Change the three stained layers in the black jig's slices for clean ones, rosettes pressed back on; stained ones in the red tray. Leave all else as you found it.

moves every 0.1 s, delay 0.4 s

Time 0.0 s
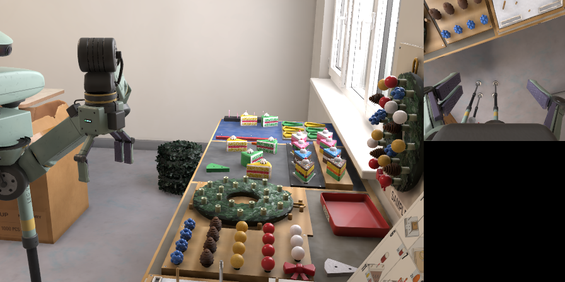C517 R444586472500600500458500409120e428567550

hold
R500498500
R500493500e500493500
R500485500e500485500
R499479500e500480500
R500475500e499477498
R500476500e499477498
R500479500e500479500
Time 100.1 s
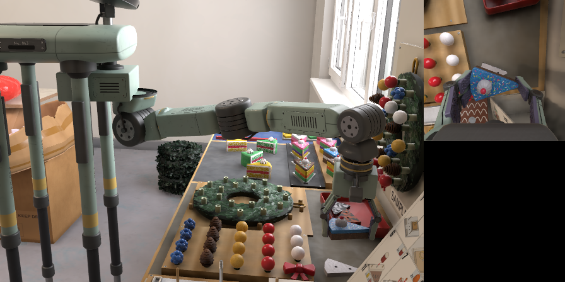C517 R575616466503599510597500475083e516570528

R500524500
R500517500
R500509500
R500504500
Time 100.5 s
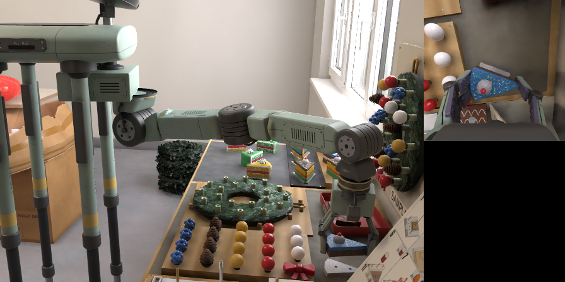C517 R574627465503599511597500475083e518575530

hold
hold
R500500500500500500510
R500500500500500500508
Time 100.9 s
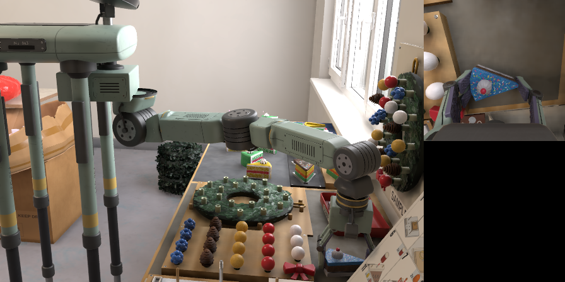C517 R574635465503599510597500475083e519578532

hold
hold
R500501500499500500500
R501503500497500501500
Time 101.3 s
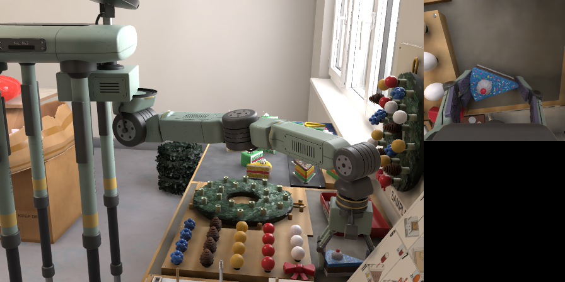C517 R574635465503599510597500475085e519578532

R501505501494500502500
R499505500494500502500
R500504501494500502500
R500503500
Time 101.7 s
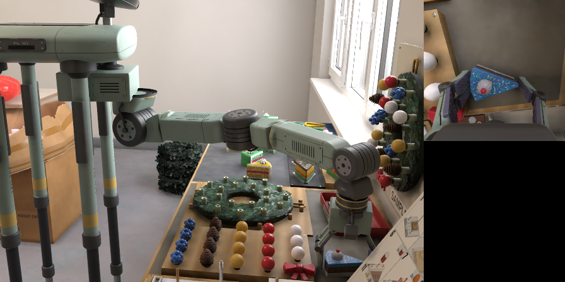C517 R574635465503600509597500475091e520578532

hold
R499500499499500500500
R500499500499500500486
R500500501500500500500
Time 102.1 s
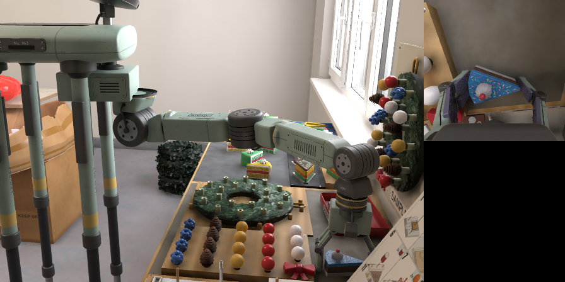C517 R574638465500600501597500475091e523579539

R500500500
hold
hold
hold
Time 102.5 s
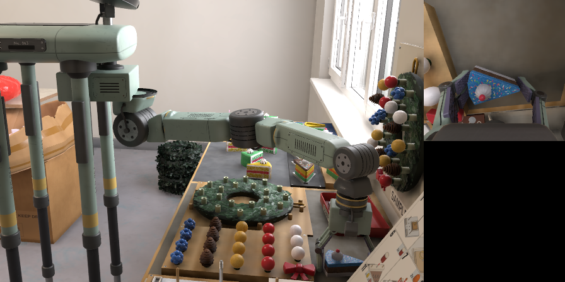C517 R574638465500600500597500475088e524580540

R500499500500500500493
R500496500500500500504
R500491500
R500482500
R500475500
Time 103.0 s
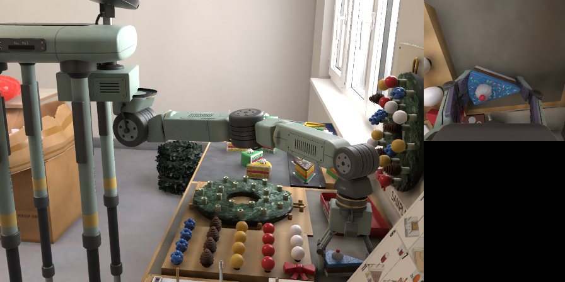C517 R574638465500600500597500475083e524580540

R500478500
R500485500
R500494500
hold
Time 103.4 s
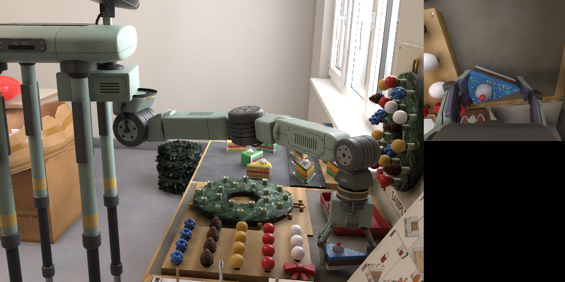C517 R574632465500600500597500475083e524577540

hold
hold
hold
R500496500
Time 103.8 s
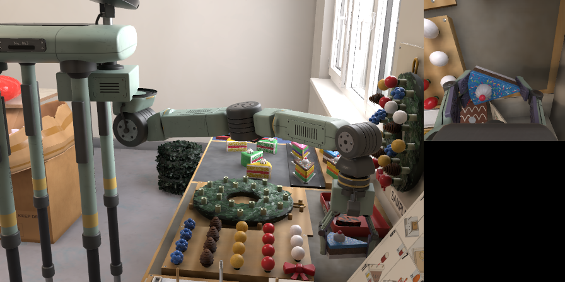C517 R574626465500600500597500475083e523574539

R500490500
R500479500
R500471501
R500472508500502500500
R501479518500505500500
R503490533500508500500
R503497545500511500500
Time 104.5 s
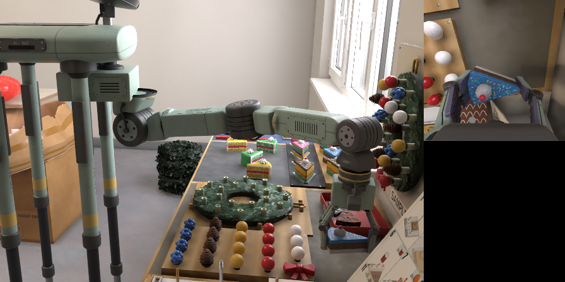C517 R574622465500600500597500475083e522572538

R503499552500513501500
R503500554500513501500
R503501553501513501500
R503501554501514501500
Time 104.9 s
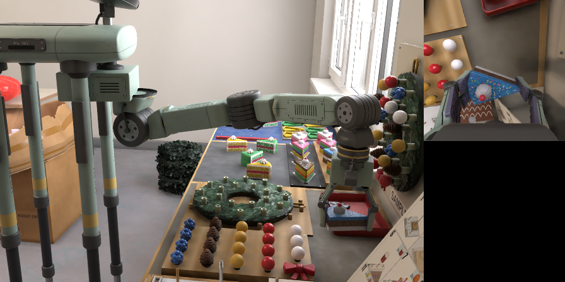C517 R575613473501600500595499468083e524567547

R503500555500514501500
R504500554500513501500e498505548
R504501554501513501500
R504501554501514501500
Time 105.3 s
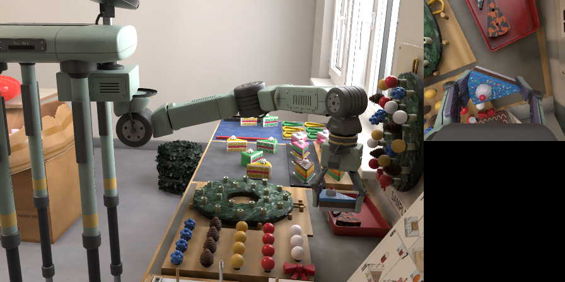C517 R576612496501600500587499450083e529565572

R503500554500514501500
R503500554500513501500
R503500554501513500500
R503500553501513500500
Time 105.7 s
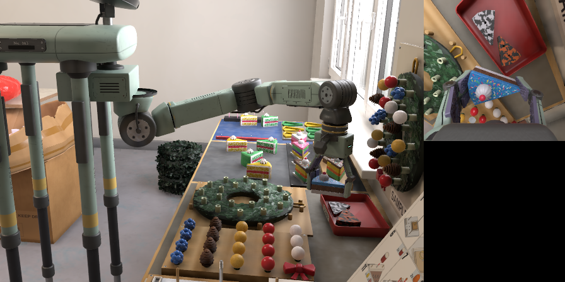C517 R577613519501600500575499434083e528567594

R503500552500513501500
R504500553500513501500
R504500554500514500500
R503500554501514500500e478493529
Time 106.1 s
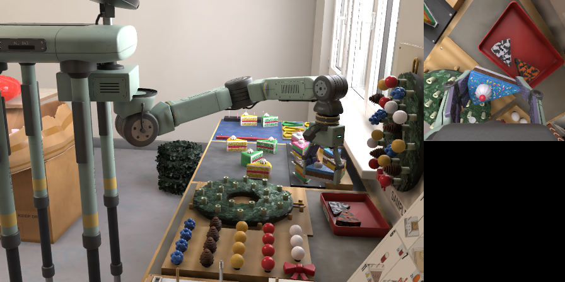C517 R578612543500600500559500419083e522568613

R503500554501513500500e478491526
R503499552500513500500e480496523
R504501554500514500500e482503522
R504501554501514500500
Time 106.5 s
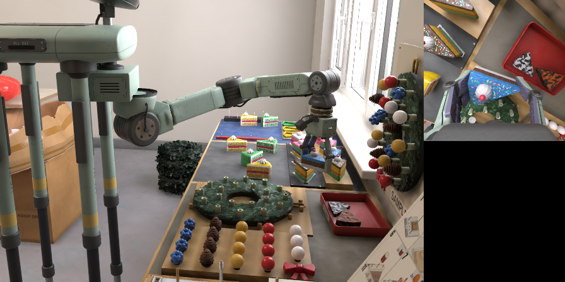C517 R579612566500600499542499409083e515570627

R503500552501513500500
R503499553500513500500
R503499554500513500500
R503500550501513500500
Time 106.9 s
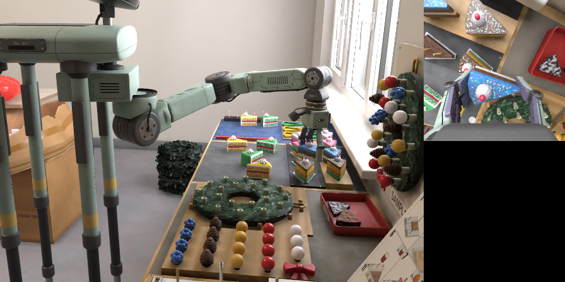C517 R581612590500600499522499402083e506568638

R503501543501511500500
R503502534501508500500
R502506519500505500500
R500510508
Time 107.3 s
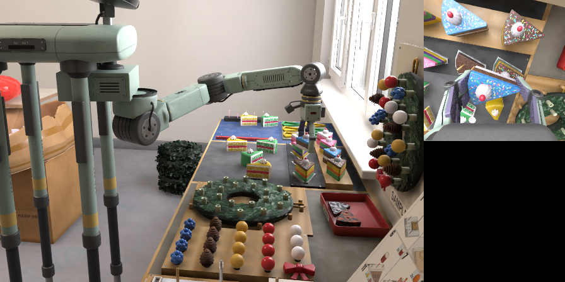C517 R582612614500600499502499400083e499570645

R500510502
R500507500
R500504500
hold
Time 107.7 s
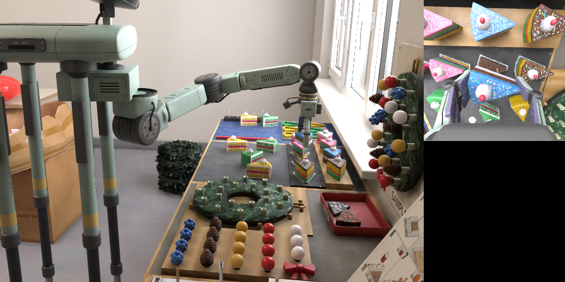C517 R583614628500600500489500401083e496571647

hold
R500502499
R500504499
R500508500
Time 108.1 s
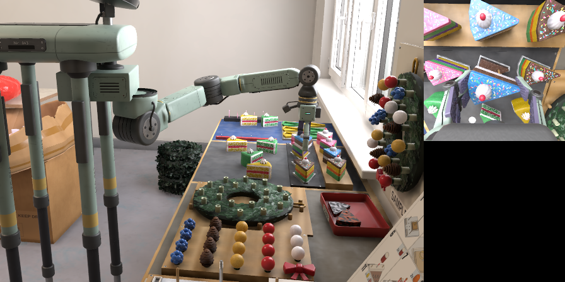C517 R583617629500600500489500401083e496573648

R500512500
R500513500
R500511499
R500508500
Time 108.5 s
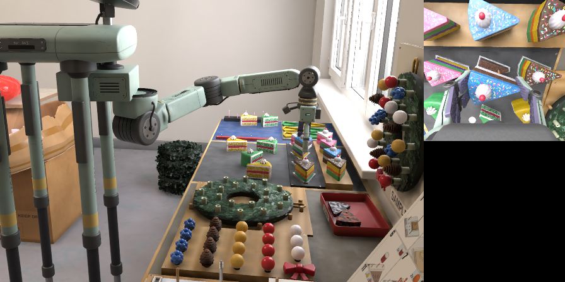C517 R583618629500600500489500401083e496573648

R500504500
hold
hold
R500502500
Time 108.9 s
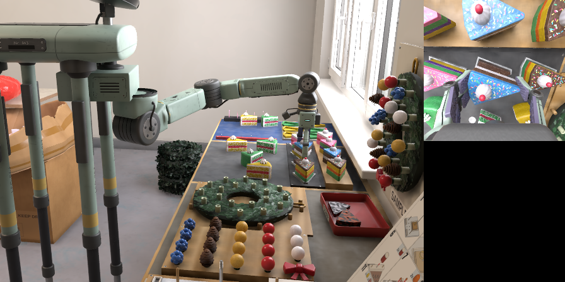C517 R582623629500600500489500401083e496576649

R500505500
R500509500
R500512500
R500513500
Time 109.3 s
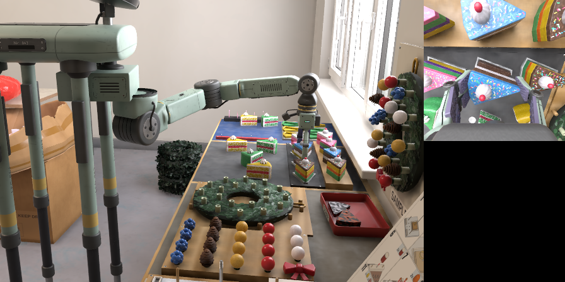C517 R582624629500600500489500401083e496576649

R500512500
R500508500
R500505500
hold
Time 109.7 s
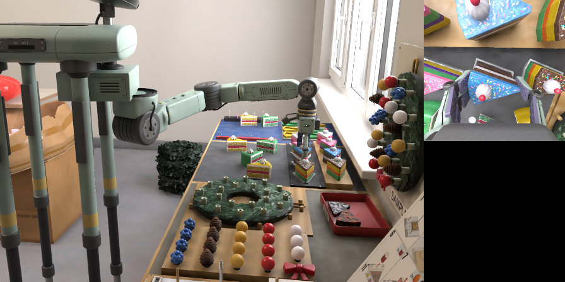C517 R582628629500600500489500401083e495578649

hold
hold
R500500500500501500510
R500500500500501500508
